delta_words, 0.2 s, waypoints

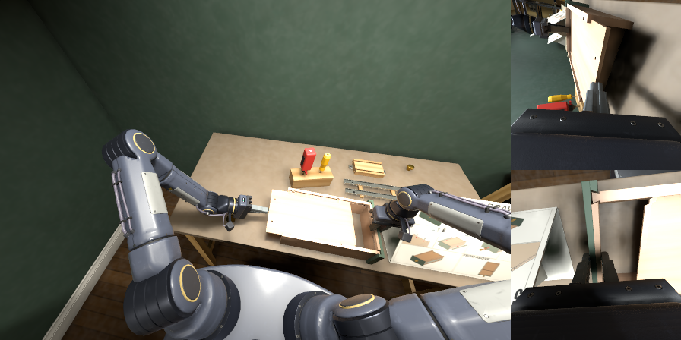R 451 684 273, 0 100 0, -98 0 19, 19. L 38 696 352, 94 34 4, -34 94 -2, 0. Base. Camera 1582, 0 78 63, 100 0 0

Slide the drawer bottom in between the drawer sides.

R down 1 ccw 1 close 19 L right 0 B500500500
